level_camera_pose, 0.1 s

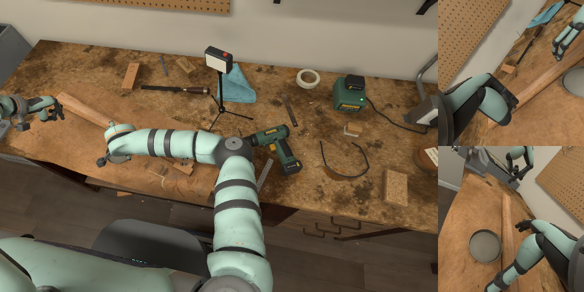R -356 655 347, -15 99 2, -57 -11 81, 81, tips 13 -25 95, 18 104 95, 3 104 96. L -538 587 413, 0 100 0, -37 0 -93, 0, tips 18 -37 67, 14 -40 105, 5 -37 63. Base. Camera 750, -3 89 45, 100 4 0
R411664337485599502443489581081t500500500i500500500m500500500 L366647353500600500463500407000t500500500i500500500m500500500 B500500500

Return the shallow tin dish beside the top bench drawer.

R405666338491600503433492574081t499500499
